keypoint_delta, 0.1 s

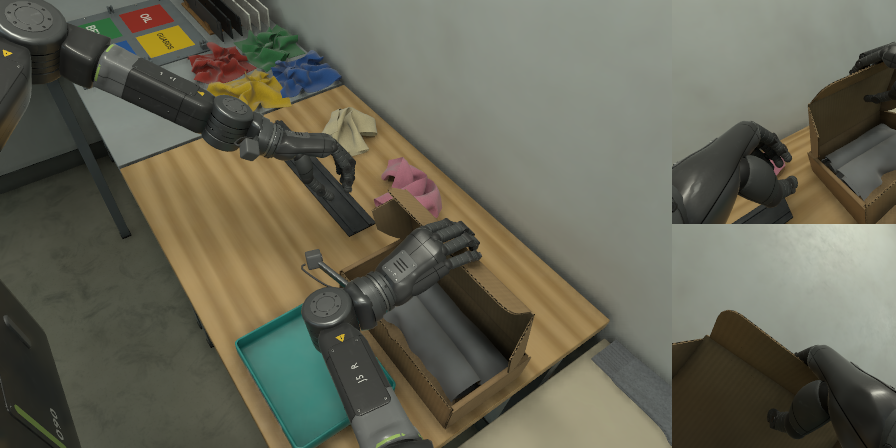R 172 619 484, 72 52 46, 44 -85 28, 42, tips 15 19 124, 21 76 125, 4 75 125, -12 76 122, -31 75 109. L 2 657 650, 44 86 -26, -87 35 -35, 19, tips 15 -30 124, 21 -64 126, 4 -65 125, -12 -65 122, -27 -67 109. Base. Camera 841, 0 76 65, 100 0 0

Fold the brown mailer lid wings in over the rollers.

R501508499498504502502491504t500496500i500503500m500503500r500503500l502505501 L500500500504499501496502498t500500500i500500499m500500501r500500500l500499500 B500500500
